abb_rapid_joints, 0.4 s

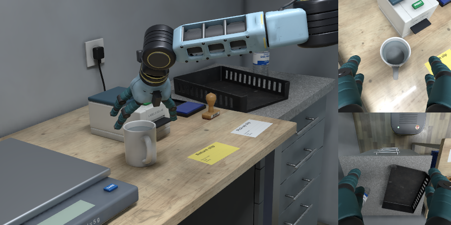R joints 138 51 -113 120 -57 90 153, 369 -169 301, 0 0 -100, 0 100 0, 112, tips 19 -66 131, 19 66 131, -19 66 131, -19 -66 131. L joints 51 92 -61 66 -51 65 -160, 460 595 143, 49 -33 -81, -56 -83 0, 112, tips 19 66 131, 19 -66 131, -19 -66 131, -19 66 131. Torso joints 740. Camera -239 1439 521, 56 -76 -32, -81 -59 -3
T_ROB_R: MoveAbsJ [138.1,50.6,-112.6,119.7,-56.9,90.2,153.1], vmax, fine, tool0;
T_ROB_R: g_MoveTo 111.7;
T_ROB_R: Set_thumb [18.6,-65.9,131.2];
T_ROB_R: Set_index [18.6,65.7,131.2];
T_ROB_R: Set_middle [-18.6,65.7,131.2];
T_ROB_R: Set_ring [-18.6,-65.7,131.2];
T_ROB_L: MoveAbsJ [50.8,91.7,-61.1,66.4,-51.0,65.0,-159.5], vmax, fine, tool0;
T_ROB_L: g_MoveTo 111.7;
T_ROB_L: Set_thumb [18.6,66.1,131.0];
T_ROB_L: Set_index [18.6,-66.2,131.0];
T_ROB_L: Set_middle [-18.6,-66.2,131.0];
T_ROB_L: Set_ring [-18.6,66.1,131.0];
Set_torso [739.5];

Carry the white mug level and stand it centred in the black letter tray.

T_ROB_R: MoveAbsJ [138.1,50.5,-112.6,119.6,-56.9,90.2,153.1], vmax, fine, tool0;
T_ROB_L: MoveAbsJ [49.1,87.7,-62.3,65.2,-51.4,60.9,-159.9], vmax, fine, tool0;
T_ROB_L: g_MoveTo 91.2;
T_ROB_L: Set_thumb [18.6,55.7,132.9];
T_ROB_L: Set_index [18.6,-53.4,133.3];
T_ROB_L: Set_middle [-18.6,-53.4,133.3];
T_ROB_L: Set_ring [-18.6,53.4,133.3];
